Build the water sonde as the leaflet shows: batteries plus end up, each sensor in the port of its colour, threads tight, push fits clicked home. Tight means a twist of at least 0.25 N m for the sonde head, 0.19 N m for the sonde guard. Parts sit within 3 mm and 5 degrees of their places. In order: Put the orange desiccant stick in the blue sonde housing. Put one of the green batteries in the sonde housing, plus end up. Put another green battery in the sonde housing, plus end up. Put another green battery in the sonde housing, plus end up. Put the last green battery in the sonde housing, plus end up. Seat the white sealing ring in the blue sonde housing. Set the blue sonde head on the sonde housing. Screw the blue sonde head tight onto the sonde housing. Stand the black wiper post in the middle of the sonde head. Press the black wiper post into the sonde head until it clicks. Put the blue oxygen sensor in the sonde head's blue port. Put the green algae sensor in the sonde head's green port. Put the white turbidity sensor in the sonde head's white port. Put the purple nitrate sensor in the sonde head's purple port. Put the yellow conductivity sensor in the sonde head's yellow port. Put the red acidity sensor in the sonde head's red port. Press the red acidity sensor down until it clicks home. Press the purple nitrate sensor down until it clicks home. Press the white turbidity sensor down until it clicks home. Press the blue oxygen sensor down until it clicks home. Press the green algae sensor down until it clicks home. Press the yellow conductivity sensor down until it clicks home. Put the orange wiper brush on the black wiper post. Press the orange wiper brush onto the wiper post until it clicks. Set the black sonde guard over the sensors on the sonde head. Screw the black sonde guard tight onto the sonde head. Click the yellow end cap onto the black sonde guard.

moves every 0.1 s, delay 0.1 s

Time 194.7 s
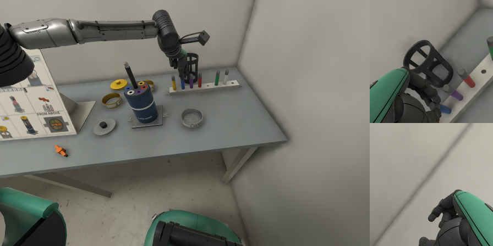C551 R542425313513582556518442580017t515524624i515570626m506543574r490540566l478539560e564477257 L494574373500600500484500401006t516465624i524446625m507442625r490460560l479461554e419514301 E513538

L500497499r500499498l500499498
L500484499e499491497
L499469500e499487496
L497455500r499499499l500499499e499483494
L495448500e499483494
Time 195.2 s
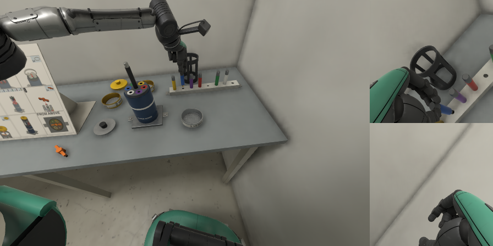C551 R542425313513582556518442580017t515524624i515570626m506543574r490540566l478539560e564477257 L494566373500600500484500401006t516465624i524446625m507442625r490459557l479460552e419511300 E513538

L491443501500499500500e498481492
L487444501500498500500e498482492
L482446500500497500500e496483491
L478447500500496500500
L472451498500495500500
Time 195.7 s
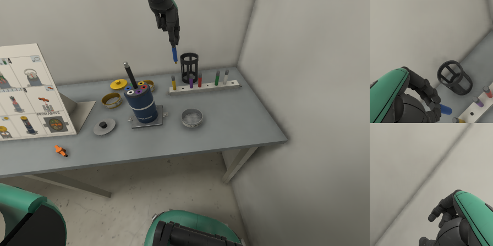C551 R542425313513582556518442580017t515524624i515570626m506543574r490540566l478539560e564477257 L487539373501600500487500401006t516465624i524446625m507442625r490458556l478459551e417503296 E513538

L467455495500493500500
L461461490500492500500
L457469484500490500500m499507497r500499499l500499500e478490482
L456479476499489500500t500490497m499506497
L457489468499488500500t501488496m499507497
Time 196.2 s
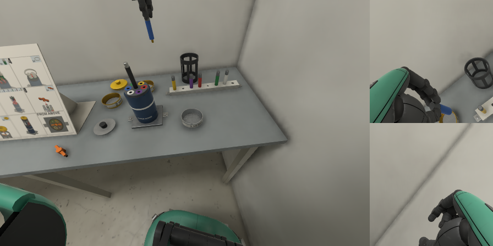C551 R542425313513582556518442580017t515524624i515570626m506543574r490540566l478539560e564477257 L469519369501600501501501400006t516465624i524446625m506442625r490457556l478458551e410497289 E513538

L462501461500487501500t501486496i498505498m500508497
L469510456500487501500t501485495i498506498m500508496
L478518452499488501500m500509496
L485523451499490500500e473516478
L492528453499491500500i499507497e478514480
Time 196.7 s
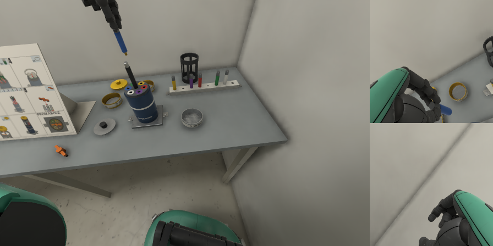C551 R542425313513582556518442580017t515524624i515570626m506543574r490540566l478539560e564477257 L452522348501600501522501403006t516465624i523446625m506442625r490457556l478458551e393502278 E513538

L497531459499493500500
L500532474499496501500
L501530489
L501520498
L501508500499500500500
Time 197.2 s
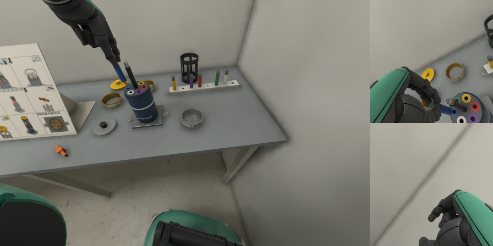C551 R542425313513582556518442580017t515524624i515570626m506543574r490540566l478539560e564477257 L451537334500600501530501405005t516465624i524446625m507442625r490457556l478458551e384510271 E513538

hold
L500499500
hold
L501501501500500502500i498505498
L503503502501500503500
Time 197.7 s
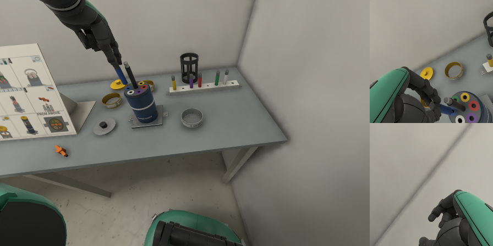C551 R542425313513582556518442580017t515524624i515570626m506543574r490540566l478539560e564477257 L451538334500600500530500405005t516465624i524446625m507442625r490457556l478458551e384510271 E513538

L503504502501500503500
L501504501
L499503500
L499503500
L499502500
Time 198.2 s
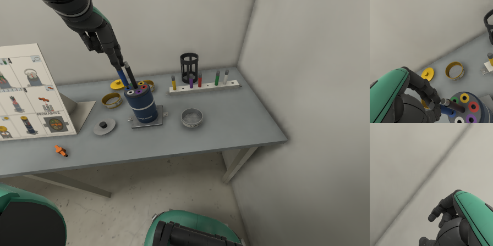C551 R542425313513582556518442580017t515524624i515570626m506543574r490540566l478539560e564477257 L451540335497600501530502405006t516465624i524446625m507442625r490457556l478458551e385510272 E513538

L499502500
L500503500
L500504499
L500505499t500488497i499504499
L500505499t499491497i500503499m499507496
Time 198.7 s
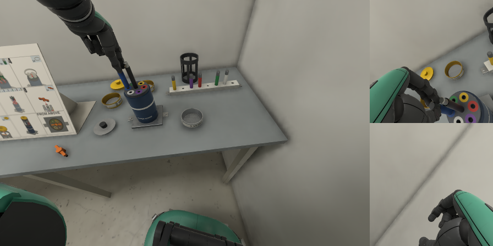C551 R542425313513582556518442580017t515524624i515570626m506543574r490540566l478539560e564477257 L451542335497600501530502405006t516465624i524446625m507442625r490457556l478458551e385510272 E513538

hold
L500501500
Li499503499
hold
hold
L500500500500499500500t500492498m500506498
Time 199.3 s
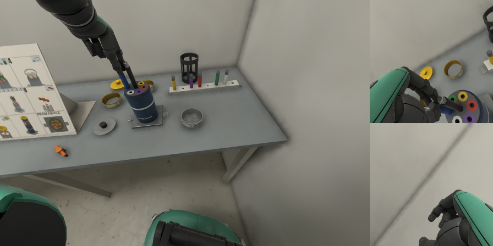C551 R542425313513582556518442580017t515524624i515570626m506543574r490540566l478539560e564477257 L451543335497600501530502405006t515465624i524446625m506442625r490457556l478458551e384511272 E513538

Lt500497499i500501499m500502499
Lt500501500i500499500m500499500
L500500500500501500500t500501500m500499500
Lt500502500i500498500m500498500
L500498500t500502500i500497500m500498500
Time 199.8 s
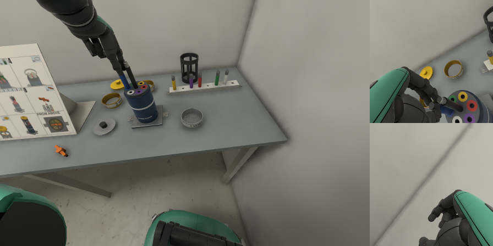C551 R542425313513582556518442580017t515524624i515570626m506543574r490540566l478539560e564477257 L451543335497600501530502405009t515466624i524445625m506440625r490457556l478458551e385511272 E513538

L500495499t500502500
L501491499t500501500i500496500r500501502l500501501
L501481500500500499500i500496500r500502504l501502503
L504472502499500497500m500499500r500501503l501502506e505488501
L517471509499503497500r500501506l500500504e514480508
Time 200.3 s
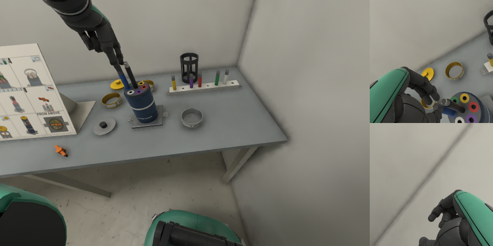C551 R542425313513582556518442580017t515524624i515570626m506543574r490540566l478539560e564477257 L451538335498600501530501405014t515468624i524439625m506438625r490459559l478460553e385510272 E513538

L532477516499506499500t500503500i500496500m500496500l500500502e524475517
L543489522500507500500r500501505l500500502e531477524
L547500525500507500500r500500502e533482525
L547508525501508500500r500500502e534487524
L546512525501508500500l501500501
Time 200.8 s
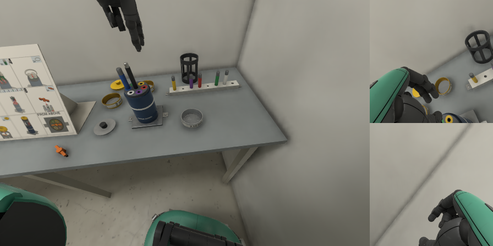C551 R542425313513582556519442580017t515524624i515570626m506543574r490540566l478539560e564477257 L469531344499600499521499402021t515471624i524435625m506434625r490460565l478460558e397499281 E513538

L546514524501507499500t500501501
L546515524501507499500
L545517523501508499500l500501501
L545519524501508500500e537502519
L544520524501507500500e539503517
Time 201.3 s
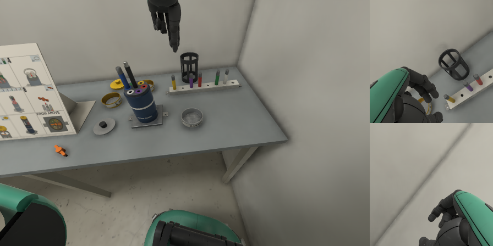C551 R542424313513582556518442580017t515524624i515570626m506543574r490540566l478539560e564477257 L493538356500600499507499400023t515472625i524435625m506434625r490460566l478461559e415497292 E513538

L544521523501507500500
L543523523500507499500
L543523523501507499500
L542525523501507499500
L541527522501507500500
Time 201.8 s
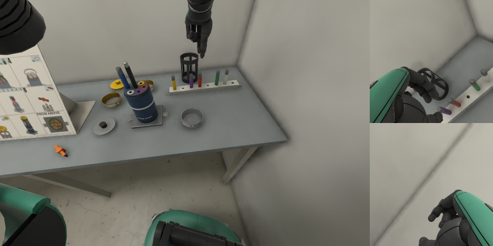C551 R542424313513582556518442580017t515524624i515570626m506543574r490540566l478539560e564477257 L515549368499600499495499400022t515472625i524435625m506434625r490460566l478461559e436502300 E513538

L538529521501506500500e542520506
L535530519501506500500e540521503
L526528514501505499500e529519502
L517524509501503499500
L507515505
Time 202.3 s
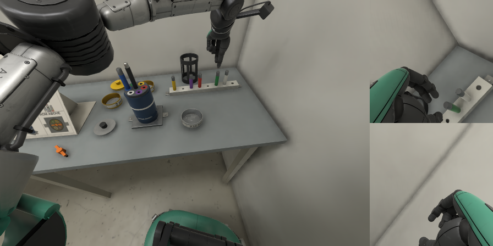C551 R542425313513582556519442580017t515524624i515570626m506543574r490540566l478539560e564477257 L532564376500600499485499401022t515472625i524435625m506434625r490460566l478461559e457512303 E513538

hold
hold
hold
L499509499
L499518499
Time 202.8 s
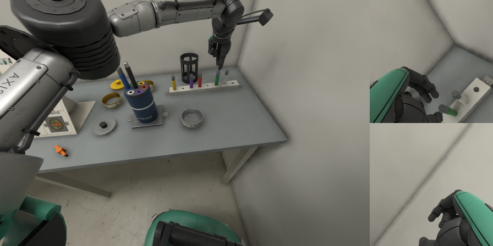C551 R542425313513582556518442580017t515524624i515570626m506543574r490540566l478539560e564477257 L534566377500600500484500401022t515472625i524435625m506434625r490460566l478461559e459515304 E513538

L499522499
L499518500t500496500i499502501m500503500
L499511500t500494500i499504501m500505500
L500504500500499500500t500494500i500505500m500505500
Lt500494500i500507500m500505500
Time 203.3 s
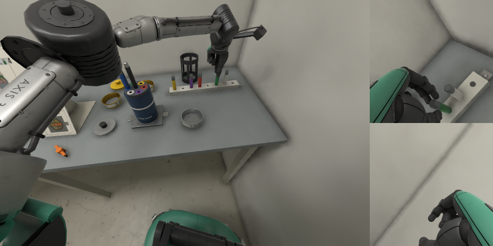C551 R542425313513582556518442580017t515524624i515570626m506543574r490540566l478539560e564477257 L533575377500600500484500401015t515468625i523438626m506438625r490460566l478461559e458518304 E513538

L500500499500501500500t500494500i500507500m500505500
Lt500496500i500507500m500505500
Lt500495498i499503499m500502499
Lt501488495i499505497m500504497r500500498l501500498
Lt502481493i498507496m500506496r500500497
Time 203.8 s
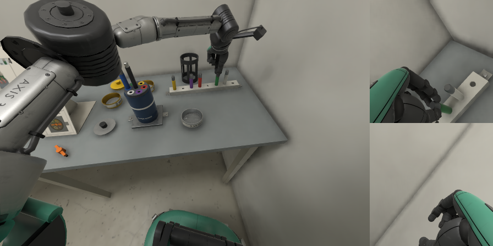C551 R542425313513582556518442580017t515524624i515570626m506543574r490540566l478539560e564477257 L533575377500600500484500401007t515464625i524443626m506442625r490460566l478461559e458518305 E513538

L500497500t502481493i498508496m500508496r500500497l501499497
L499484499t502483494i498509497r500500497
L497469498500501500500r500500497l501499498e497485498
L490457495500504500500r500500497l500500498e485477497
L481453491500507500500r500500497l500500498
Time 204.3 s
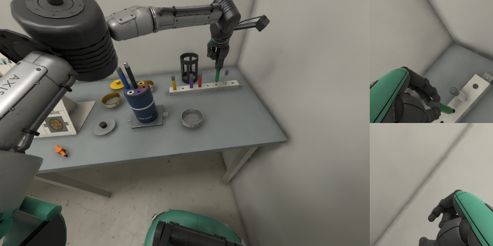C551 R542425313513582556518442580017t515524624i515570626m506543574r490540566l478539560e564477257 L532567376500600500483500401006t515463624i524443626m506441625r490460561l479460555e457516304 E513538

L471455487500510500500
L465459483500513500500r500499497l500499498
L460464481500515500500
L457468480499517500500e444490488
L454472479499518500500r500499499l500499498
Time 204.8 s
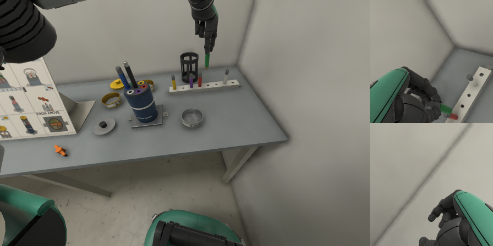C551 R542424313513582556518442580017t515524624i515570626m506543574r490540566l478539560e564477257 L516546369500600501463501407006t515463624i524443626m506441625r490459557l478459552e436506302 E513538

L453474478499518500500
L452477477499518500500
L452479477499518500500r499499499
L451482477499519501500
L450484477499519501500e461508477
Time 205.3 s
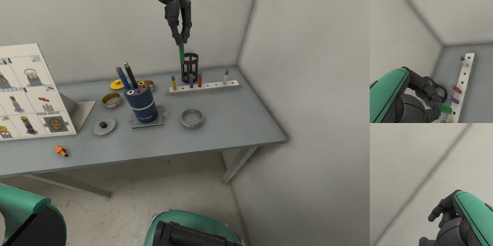C551 R542425313513582556518442580017t515524624i515570626m506543574r490540566l478539560e564477257 L493534358500600501436501423006t515463624i524443626m506441625r490458556l478458551e410506294 E513538

L449486477499520500500
L449487476499520500500
L449491476499520500500
L449495477499519500500
L452505478499518500500
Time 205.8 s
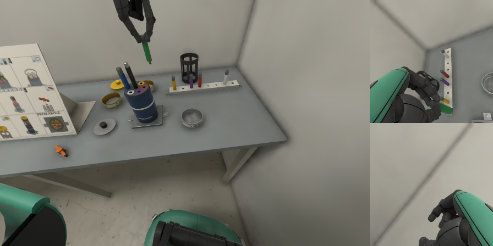C551 R542425313513582556518442580017t515524624i515570626m506543574r490540566l478539560e564477257 L465528345500600501413501451006t515463624i524443626m506441625r489458556l478458551e389514280 E513538

L458514481499516501500
L474524488499511501500
L490526495
L499519500
hold
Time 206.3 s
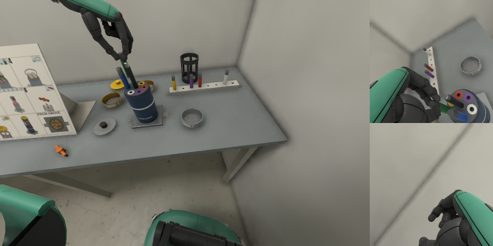C551 R542425313513582556518442580017t515524624i515570626m506543574r490540566l478539560e564477257 L453537340500600500406500466006t515463624i524443626m506441625r489458556l478458551e383520273 E513538

hold
hold
L500500499
L500502499
L499504499501500499500
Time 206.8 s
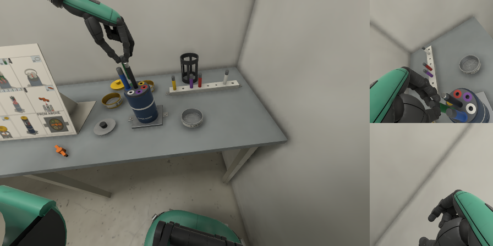C551 R542425313513582556518442580017t515524624i515570626m506543574r490540566l478539560e564477257 L453538340500600500406500466006t515463624i524443626m506441625r489458556l478458551e383521273 E513538

L499505499502500499500
L499505499502500499500
L500505500
L500504501
L501503501
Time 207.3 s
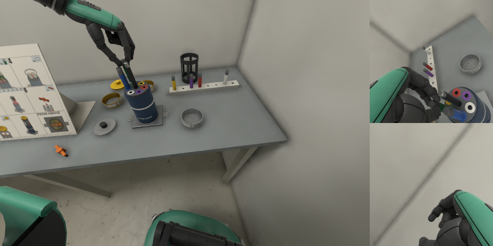C551 R542425313513582556518442580017t515524624i515570626m506543574r490540566l478539560e564477257 L453540340501600502406502466006t515463624i524443626m506441625r489458556l478458551e381522271 E513538

L501502501
hold
L500502500
L500504500
L500505500
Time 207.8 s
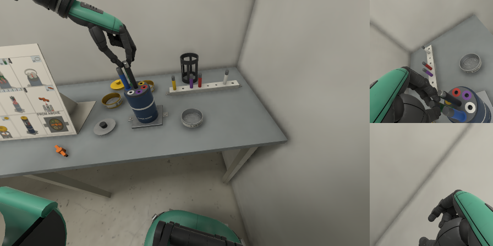C551 R542425313513582556518442580017t515524624i515570626m506543574r490540566l478539560e564477257 L453542341501600502406502466006t515463624i524443626m506441625r489458556l478458551e381523272 E513538

L500505499t503483494r500499500
L500504499
hold
L500499500
hold
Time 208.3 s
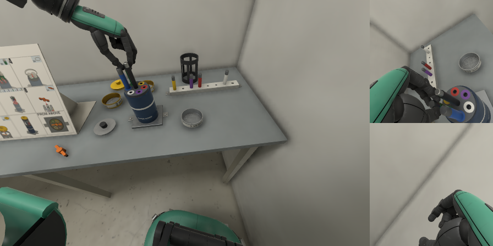C551 R542425313513582556518442580017t515524624i515570626m506543574r490540566l478539560e564477258 L453543341501600503406502466006t515463624i524443626m506442625r490457556l478458551e381523271 E513538

hold
hold
hold
hold
L500500500500499500500t501491497i499505498m500504498
Lt499500500i500501500m500501500
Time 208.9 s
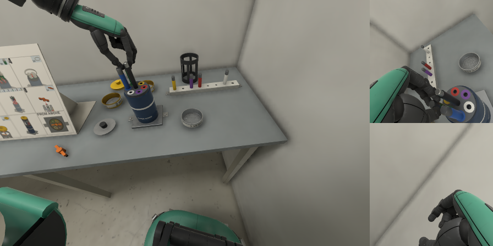C551 R542425313513582556518442580017t515524624i515570626m506543574r490540566l478539560e564477257 L453543340501600502406502466006t516463624i524443626m506442625r490457556l478458551e381523271 E513538

Lt500501500i500499500m500499500
Lt500501500i500498500m500498500
Lt500501500i500497500m500498500
L499499500t500502500i500497500m500497500
L499495500t500503500i500497500m500497500
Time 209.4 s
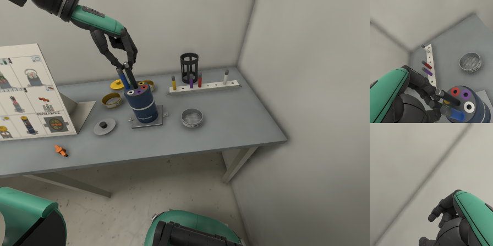C551 R542425313513582556518442580017t515524624i515570626m506543574r490540566l478539560e564477257 L453543341501600502406502465011t515465625i525440626m506439625r490457556l478458551e381523271 E513538

L500490500i499497500m500498500r500501502l500501501
L503481501499500501500i499499500m500501500r500502503l500501503
L508475503498499501500m500501500r500502506l501502506
L523478510498497501500r500500504l500501504
L538489516499494500500t500502500i500499500m500498500r500500504l500500502
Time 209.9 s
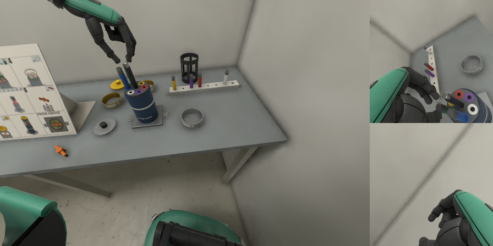C551 R542425313513582556518442580017t515524624i515570626m506543574r490540566l478539560e564477257 L454537341500600501407501464016t515468625i524437626m506438625r490459560l478460554e383521274 E513538

L548500520500492500500t500504500i500497500m500497500l500500502
L550506521500491500500t500503500r500500502e528487526
L550510521500491500500r500500502
L549511521501491500500l501500502
L549513521501492500500
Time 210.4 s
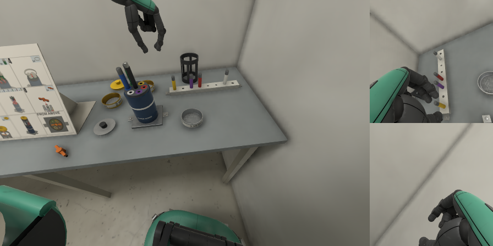C551 R542425313513582556518442580017t515524624i515570626m506543574r490540566l478539560e564477257 L476536350500600499412499453022t515471625i524435626m506435625r490459564l478460557e396515287 E513538

L549514521501492500500r500501501
L549516521501491499500l500501501e537494521
L548516521501491499500e538494518
L548517521501491500500
L548518521501492500500
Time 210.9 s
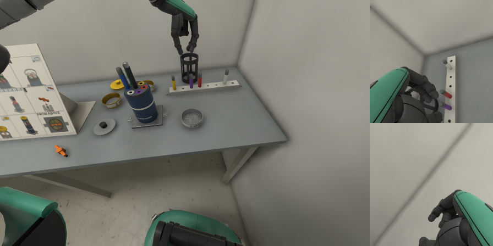C551 R542425313513582556518442580017t515524624i515570626m506543574r490540566l478539560e564477257 L501543361500600499420499440022t515471625i524435626m506435625r490460566l478461560e415512298 E513538

L547520520501492500500
L546520520501492500500
L546521520501492500500
L546523520501492499500e553507504
L543526519501492499500
